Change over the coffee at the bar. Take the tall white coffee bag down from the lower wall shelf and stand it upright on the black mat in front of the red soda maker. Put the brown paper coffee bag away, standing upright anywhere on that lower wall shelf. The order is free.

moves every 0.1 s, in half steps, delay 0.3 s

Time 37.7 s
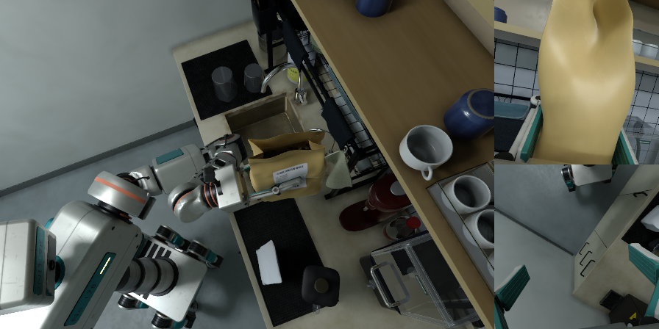C568 R418678170500600501543499590144e349653143 L509663312595481523524500403053e465733356

L482366568500506500500
L492368568500508498506
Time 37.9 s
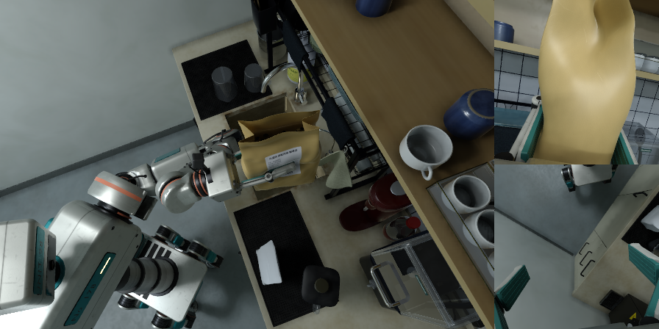C568 R418678170500600501543499590144e349653143 L505652317596483524524500403051e465724356

L508370571500510498500e501440467
L522374570501512496500
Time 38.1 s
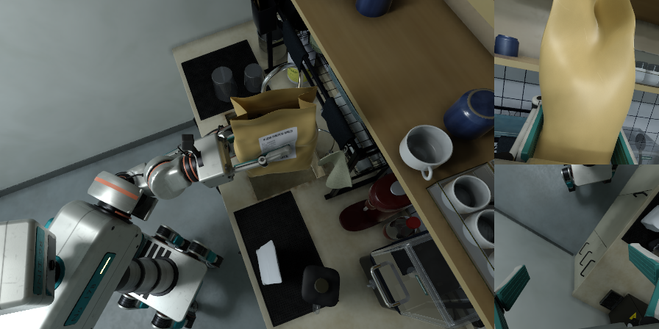C568 R418678170500600501543499590144e349653143 L503641322596484523524500403050e465716355

L544382571501514496500
L564392566501514494500e510460435
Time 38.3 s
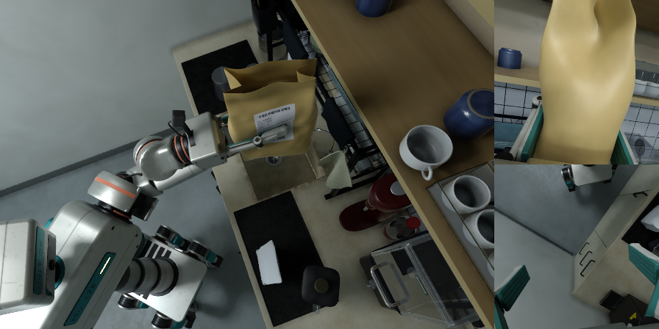C568 R418678170500600501543499590144e349653143 L502630328596485521522500402050e465711353

L593420552501510494500e516476415
L617448537501506494500e521494400
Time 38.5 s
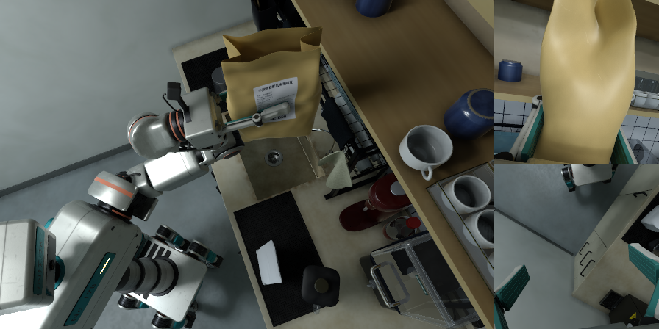C568 R418678170500600501543499590144e349653143 L504620334597485518518501402050e465705350

L636476522e519506408
L646492516e513504419
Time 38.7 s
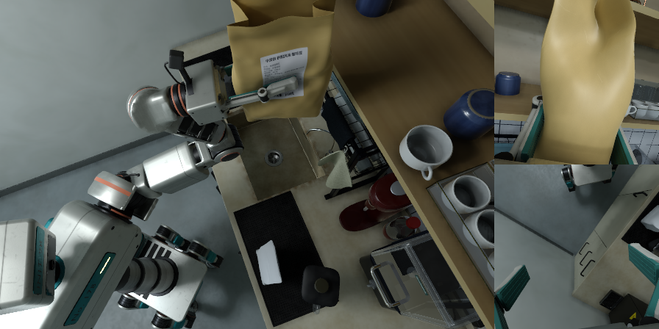C568 R418677170500600501543499590144e349653143 L508610340598485514514501401050e465701346

L646498514e506496424
L642498513e499486436
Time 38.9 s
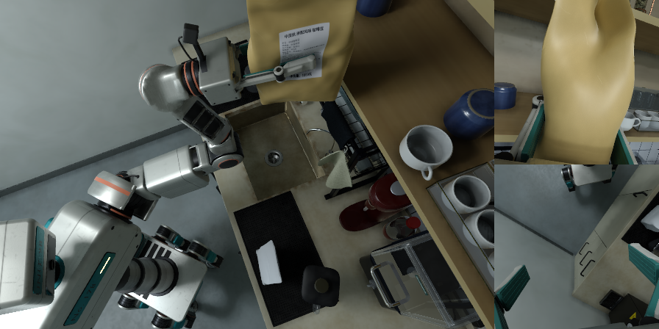C568 R418677170500600501543499590144e349653143 L517605345598484511511501401050e466699338

L634498512e493472445
L625500510e488468461
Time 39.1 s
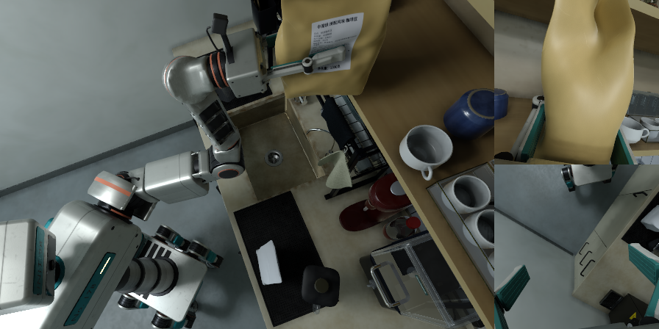C568 R418678170500600501543499590144e349653143 L530604346598483510510501401050e467699331

L607510508e490476478
L582522507e496490481
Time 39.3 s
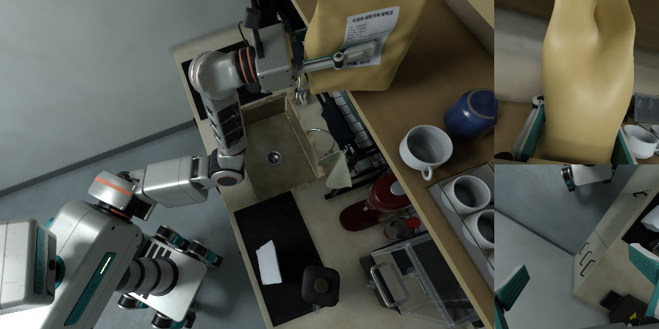C568 R418678170500600501543499590144e349653143 L542604348598483510510501401050e467697326

L552530505e503508478
L528530504e506520479
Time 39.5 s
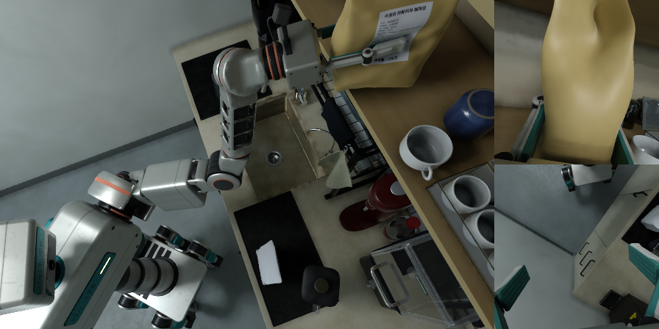C568 R418678170500600501543499590144e349653143 L554605349598483510510501401050e466694322

L512520502
L502508500
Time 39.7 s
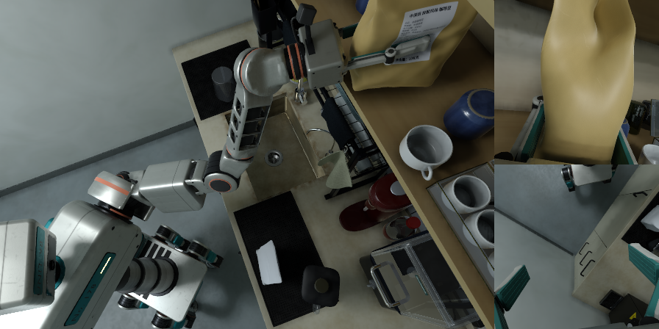C568 R418678170500600501543499590144e349653143 L562606349598483510511501401050e466693321

hold
hold
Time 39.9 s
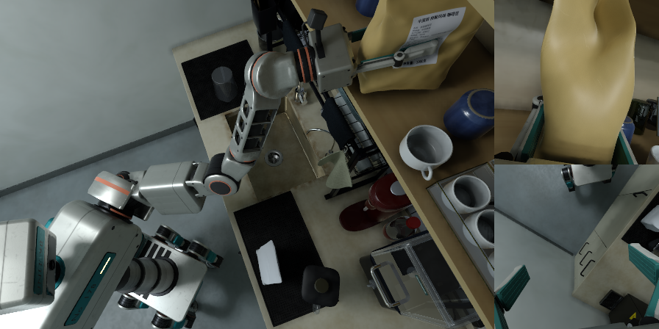C568 R418678170500600501543499590144e349653143 L565610350598482510511501401050e466694319

hold
hold
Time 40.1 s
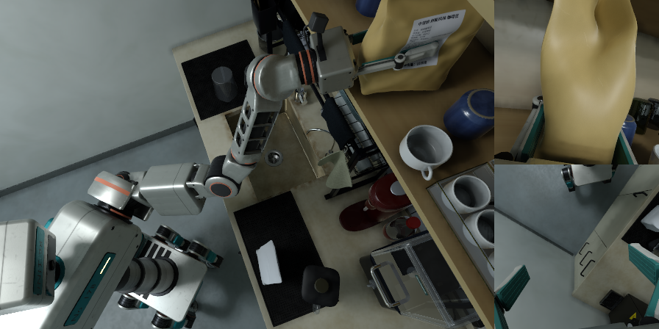C568 R418678170500600501543499590144e349653143 L566610350598482511511501401049e467695318

hold
L500496500
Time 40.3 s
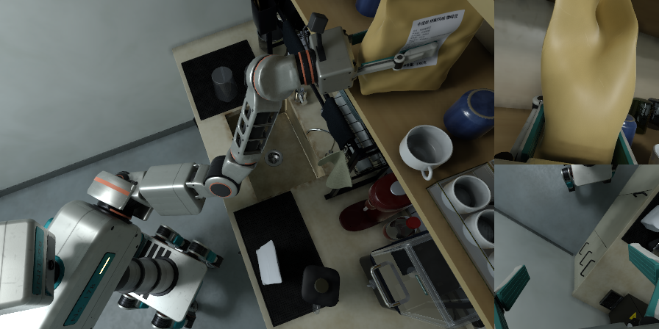C568 R418678170500600501543499590144e349653143 L566610350598482511511501401050e467695318

hold
hold
hold
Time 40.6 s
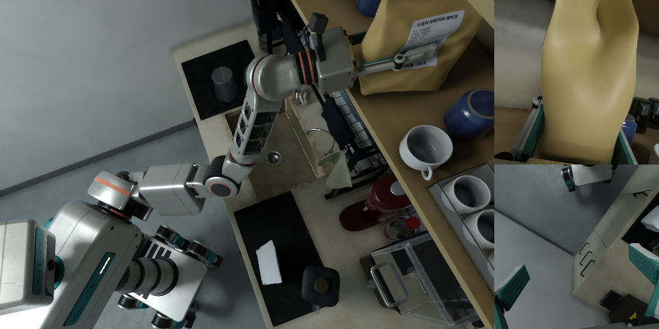C568 R418678170500600501543499590144e349653143 L566611350598482511511501401050e467695318

L498500500500500500540
L498500500500500500540
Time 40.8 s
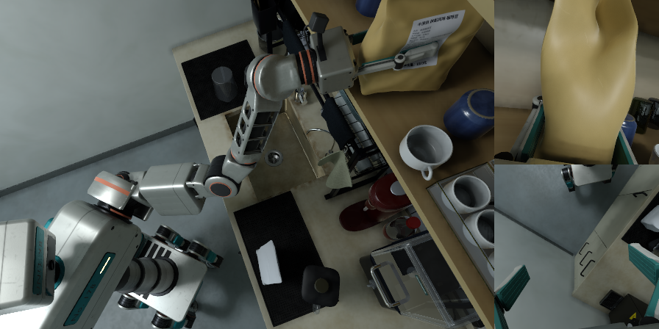C568 R418678170500600501543499590144e349653143 L566610350598483511511501401050e467695318

L498500500500500500540
L500500500500500500540
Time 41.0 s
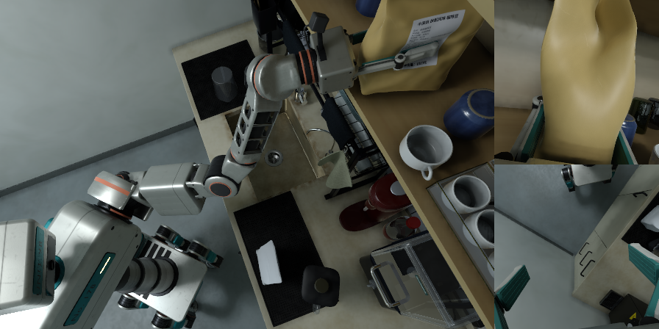C568 R418678170500600501543499590144e349653143 L566610350598483511511501401050e467695318

L500502500500500500540
L500502500500500500540
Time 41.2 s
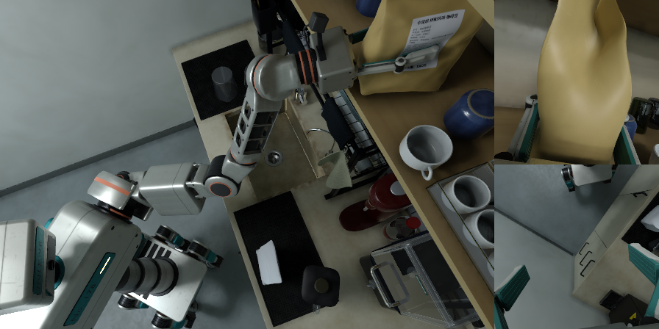C568 R418678170500600501543499590144e349653143 L566610350598483511511501401074e467695318

L500500500500500500539
hold
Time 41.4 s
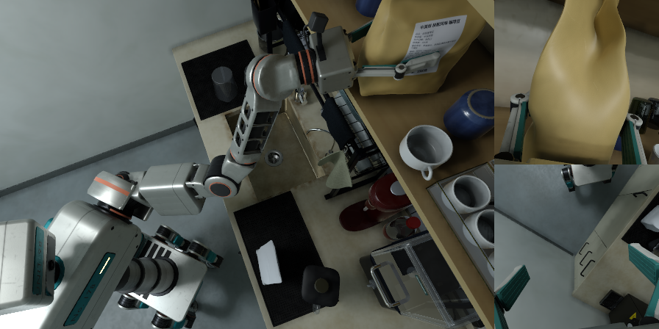C568 R418678170500600501543499590144e349653143 L566610350598483511511501401090e467695318

hold
L488502498
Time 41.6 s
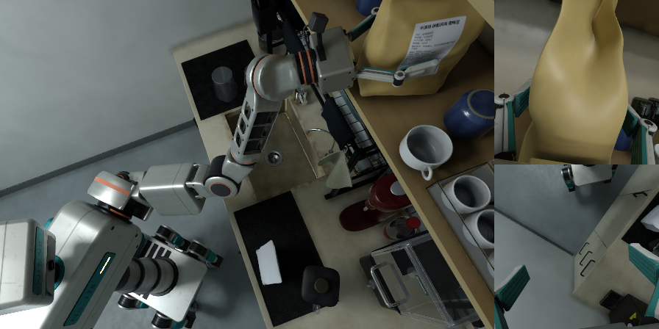C568 R418678170500600501543499590144e349653143 L566611350598483511511501401128e467695318

L472504496
L450504494
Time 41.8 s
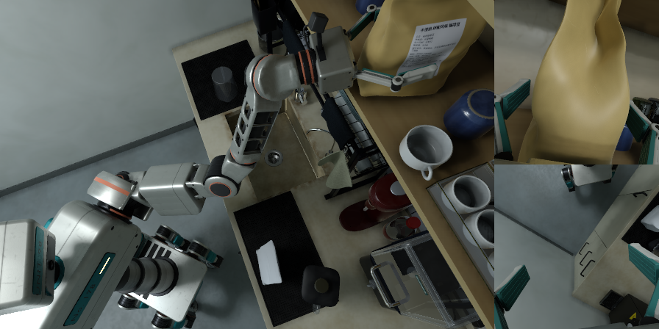C568 R418678170500600501543499590144e349653143 L566610350598483511511501401132e467695318

L434502492
L414500492
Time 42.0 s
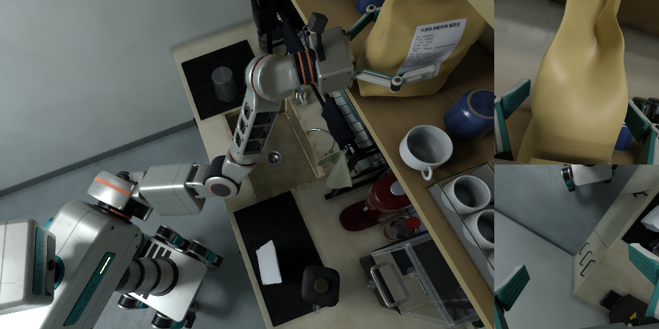C568 R418678170500600501543499590144e349653143 L565611350598483511511501401133e467695318

L400500489
L388500487
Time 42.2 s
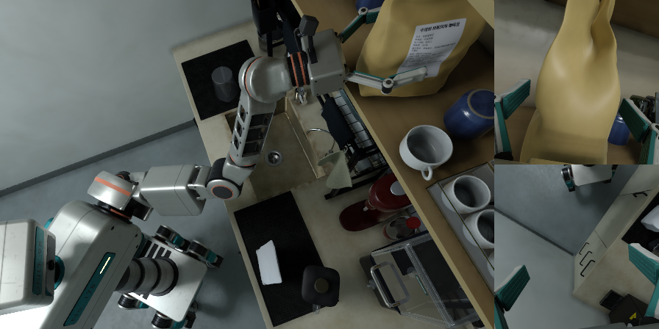C568 R418678170500600501543499590144e349653143 L560611349598482511511501401133e468697317

L384500486
L390500487
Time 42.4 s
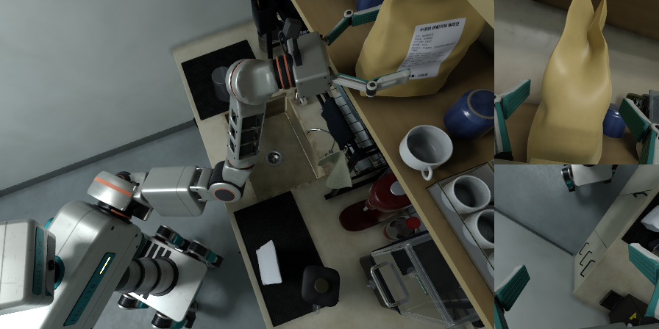C568 R418678170500600501543499590144e349653143 L553611349598482511511501401133e468700316

L402498490
L420498491e501500516
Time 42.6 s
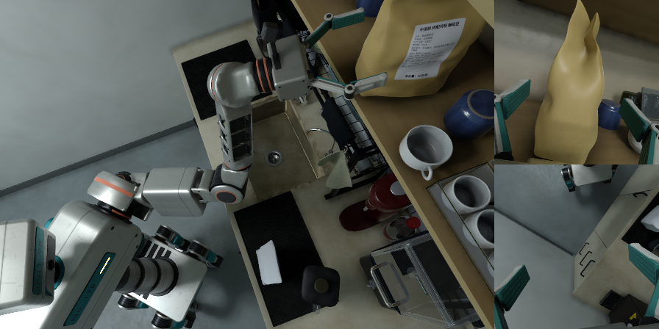C568 R418678170500600501543499590144e349653143 L544611347598482511511501401132e469702316

L436500493e500498518
L456500495
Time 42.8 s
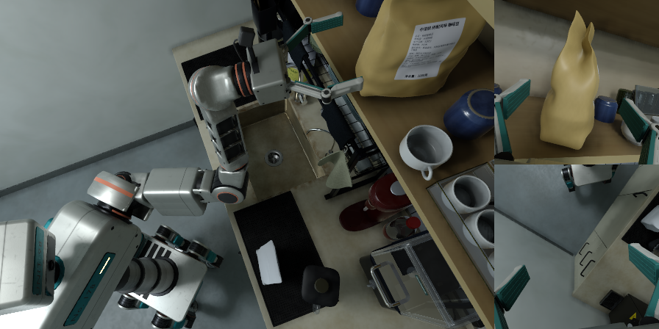C568 R418678170500600501543499590144e349653143 L534611346598482511511501401132e469704316

hold
hold
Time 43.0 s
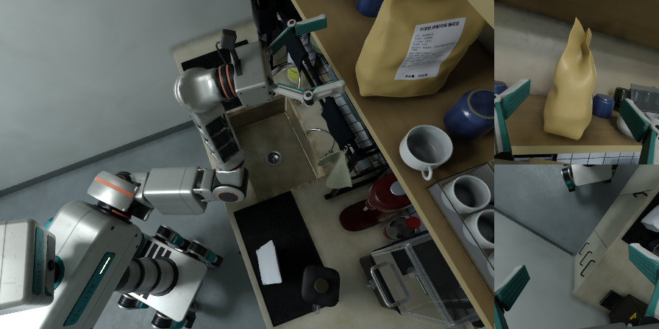C568 R418678170500600501543499590144e349653143 L527611346598482511511501401132e470704317

hold
hold
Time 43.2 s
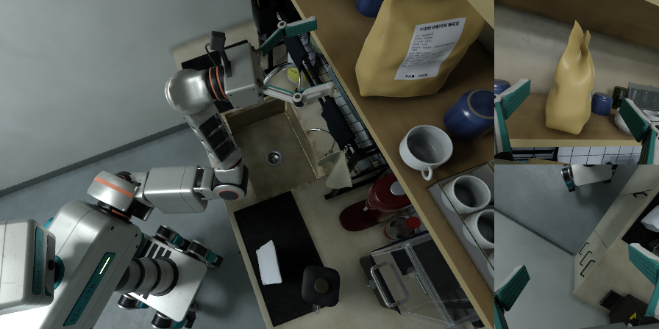C568 R418678170500600501543499590144e349653143 L524611345598482511511501401132e470704318

hold
hold
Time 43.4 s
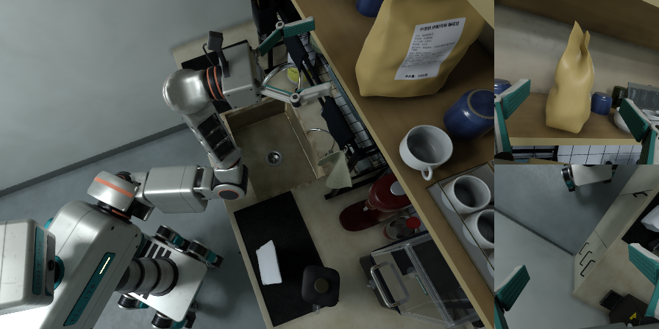C568 R418678170500600501543499590144e349653143 L523611345598483511511501401132e470704318

hold
hold
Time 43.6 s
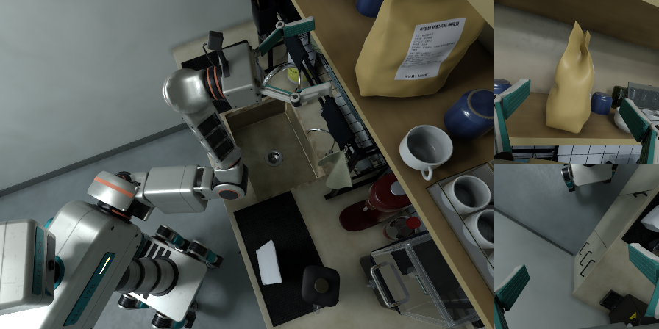C568 R418678170500600501543499590144e349653143 L523611345598483511511501401132e470704319

hold
hold
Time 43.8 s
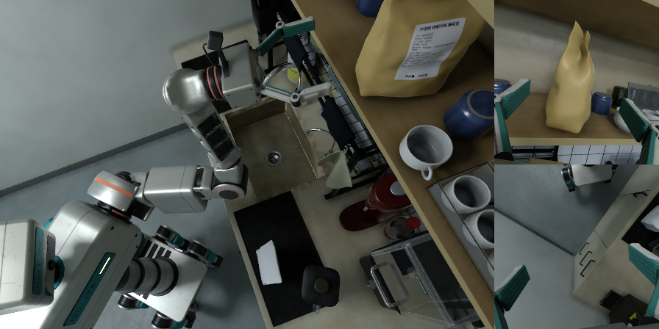C568 R418678170500600501543499590144e349653143 L523611345598483511511501401132e469704318

hold
hold
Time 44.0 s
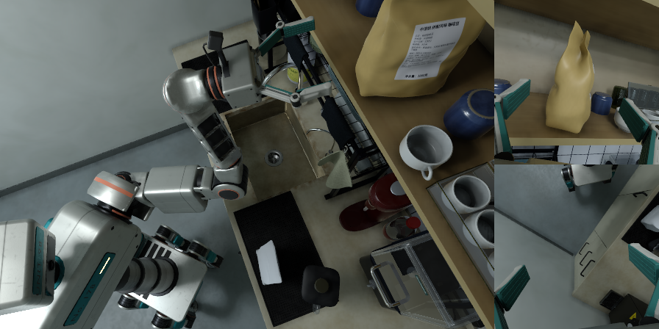C568 R418678170500600501543499590144e349653143 L523611345598483511511501401132e470704319

done
